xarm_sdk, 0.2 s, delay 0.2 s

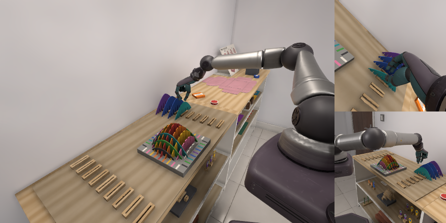R 660 -86 137, 6 2 -100, 88 46 6, 14, tips 15 33 124, 24 61 125, 6 61 125, -10 40 66, -21 39 59. Base. Camera 14 503 524, 71 -52 -48, -61 -79 -5
arm.set_servo_cartesian([659.7, -85.6, 136.7, 176.4, 0.3, 117.5])
arm.set_gripper_position(121)
arm.move_thumb(15.1, 32.6, 124.3)
arm.move_index(23.5, 61.4, 125.5)
arm.move_middle(5.9, 61.1, 124.9)
arm.move_ring(-9.7, 40.3, 66.0)
arm.move_little(-20.9, 39.3, 59.4)
base.move(0.0, 0.0, 0.0)

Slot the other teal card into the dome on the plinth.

arm.set_servo_cartesian([686.3, -118.5, 94.2, 175.7, 0.3, 105.3])
arm.set_gripper_position(120)
arm.move_thumb(14.9, 32.0, 124.1)
arm.move_index(23.6, 61.7, 125.6)
arm.move_middle(5.9, 61.0, 124.8)
arm.move_ring(-9.7, 40.4, 66.2)
arm.move_little(-20.6, 39.3, 59.4)
base.move(0.0, -0.1, 0.0)
